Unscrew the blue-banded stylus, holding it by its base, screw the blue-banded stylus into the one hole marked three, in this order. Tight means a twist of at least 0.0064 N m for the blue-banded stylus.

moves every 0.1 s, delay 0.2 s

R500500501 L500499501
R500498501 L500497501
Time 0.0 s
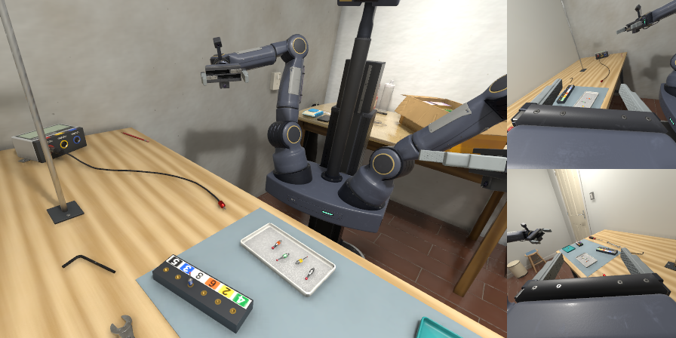C527 R484528446518507402402511483110e542506536 L583541356405507530530532590110e662519411

R500493501e500493500 L500493501e500493500
R500486501e500486500 L500486501e500486500
R500481501e500481500 L500481501e500481500
R500476501e501480500 L500476501e499479501
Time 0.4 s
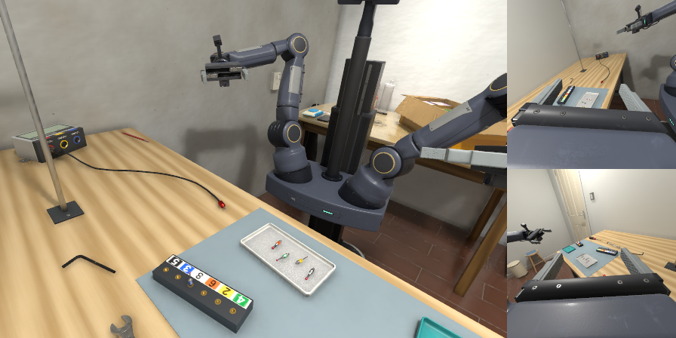C527 R484524446518507402402511483110e542504536 L583538356405507530530532590110e662516411

R500474501e501480501 L500474501e499479501
R500477501e500480501 L500476501e500479501
R500480501e500480500 L500480501e500480500
R500480501e500480500 L500480501e500480500
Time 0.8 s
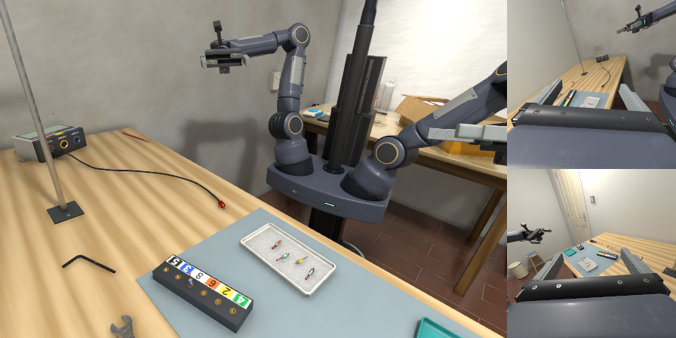C527 R484515446518507402402510483110e543497536 L583528356405507530530532590110e661509412

R500479501e500480500 L500479501e500480500
R500479501e500479500 L500479501e500480500
R500480501e500479500 L500480501e500480500
R501481501e500480500 L500481501e500480500
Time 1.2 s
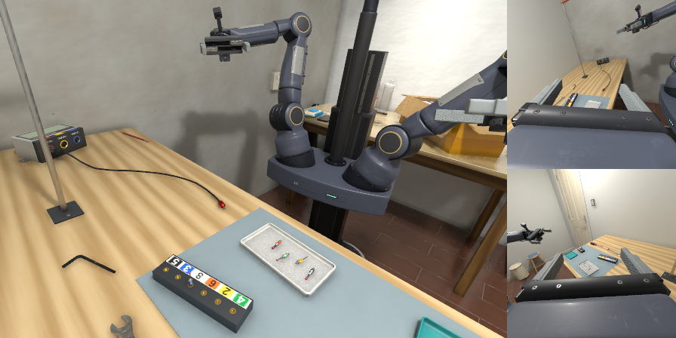C527 R483506446518507402402511483110e543488536 L583519356405507530530532590110e661500412

R500481501e500480500 L500480501e500480500
R500479501e500480500 L500479501e500480500
R500479501e500480500 L500479501e500480500
R500481501e500480500 L501481501e501480500
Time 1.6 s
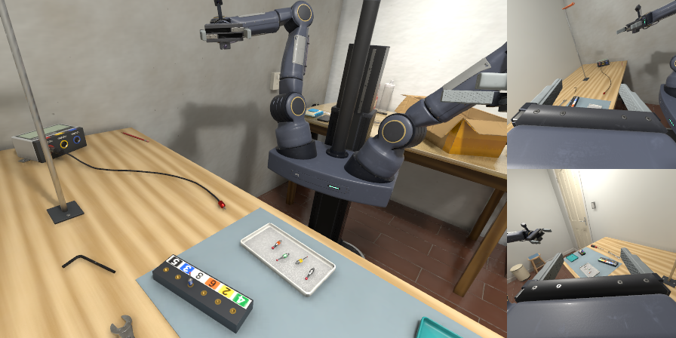C527 R484498446518507402402511483110e543479536 L583511356405507530530532590110e661491412

R500486501e499479499 L501485501e502482499
R500492501e499486499 L500491501e501488498
hold
hold
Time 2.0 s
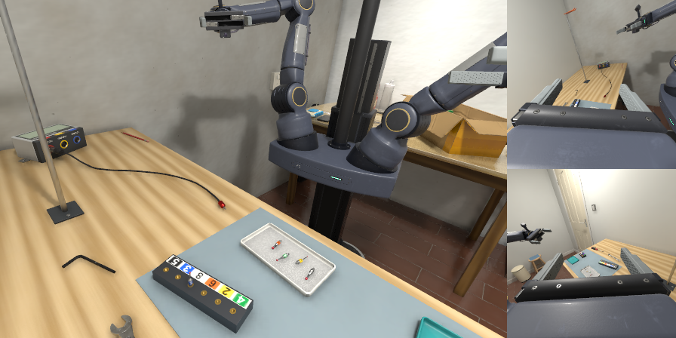C527 R484490446518507402402511483110e542470536 L583503356405507530530532590110e662483412

hold
hold
hold
R495503489499502502460
R490508475498505503460
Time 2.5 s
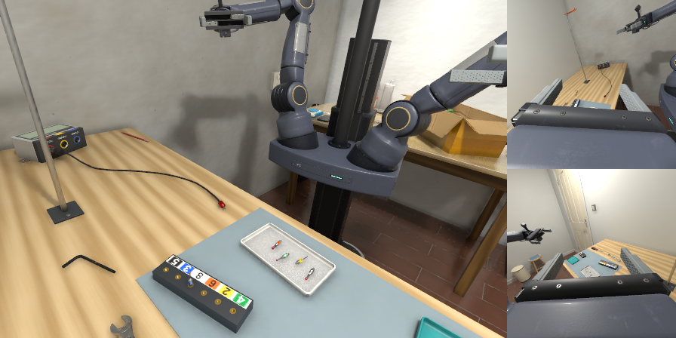C527 R484490446518507402402511483110e542469536 L583503356405507530530532590110e662482411

R486512464497508504460
R484515457497509505460
R485518454498510505460
R485520453499510504470
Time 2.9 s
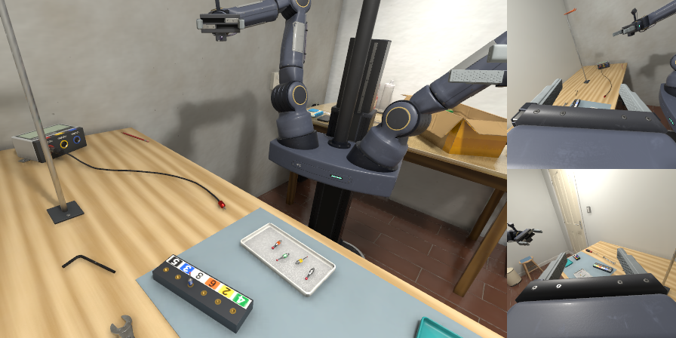C527 R478494434509505401401505491082e534468533 L583503356405507530530532590110e662482411

R487519455499510503500
R489520455500510502500
R491523454501509501500
R492524455502509501500
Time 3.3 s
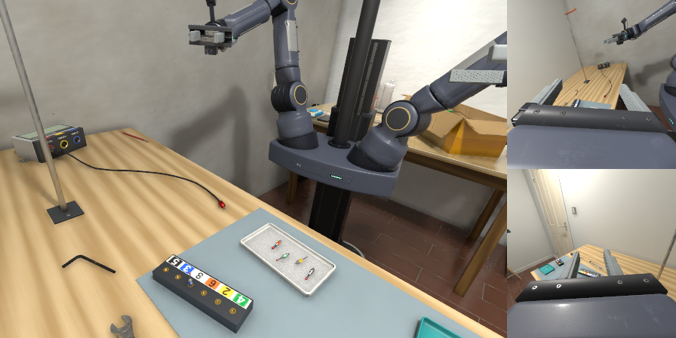C527 R471503413495504400400499505045e519467524 L583503356405507530530532590110e662482411

R494525456503509500500
R496527457504508499500
R497528457505508499500
R499530457506507499500
